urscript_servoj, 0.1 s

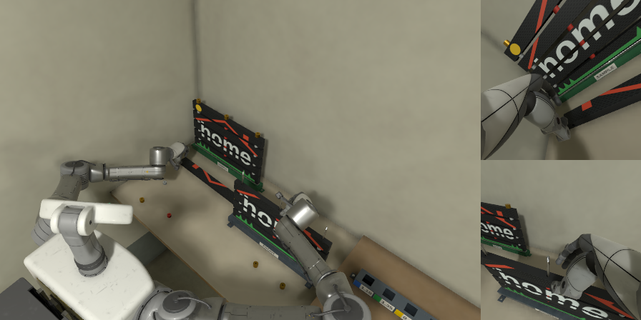R joints 77 82 -80 122 59 -41 93, 663 -239 283, 7 48 -87, 99 -14 1, 36, tips 14 25 134, 26 77 135, 7 77 135, -11 44 71. L joints 44 58 -58 89 13 -48 68, 788 389 93, 32 15 -93, -94 -5 -33, 15, tips 16 -29 122, 18 -73 124, 7 -47 80, -11 -43 71. Torso joints 702. Base. Camera -131 -519 1270, 62 39 -68, 56 -83 4
servoj([1.3474, 1.4312, -1.3947, 2.1345, 1.0327, -0.7121, 1.6230]) # right
rq_move(167) # right
set_thumb([0.014, 0.025, 0.134]) # right
set_index([0.026, 0.077, 0.135]) # right
set_middle([0.007, 0.077, 0.135]) # right
set_ring([-0.011, 0.044, 0.071]) # right
servoj([0.7688, 1.0069, -1.0118, 1.5498, 0.2311, -0.8364, 1.1946]) # left
rq_move(219) # left
set_thumb([0.016, -0.029, 0.122]) # left
set_index([0.018, -0.073, 0.124]) # left
set_middle([0.007, -0.047, 0.080]) # left
set_ring([-0.011, -0.043, 0.071]) # left
set_torso([0.702])
set_base([0.000, 0.000, 0.0000])

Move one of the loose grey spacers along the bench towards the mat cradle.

servoj([1.3474, 1.4316, -1.3949, 2.1342, 1.0344, -0.7110, 1.6216]) # right
set_index([0.026, 0.077, 0.136]) # right
set_middle([0.006, 0.076, 0.135]) # right
set_ring([-0.011, 0.043, 0.071]) # right
servoj([0.9066, 0.9764, -1.1029, 1.3342, 0.5517, -0.8323, 0.9651]) # left
set_middle([0.006, -0.047, 0.081]) # left
set_base([0.000, 0.000, 0.0003])
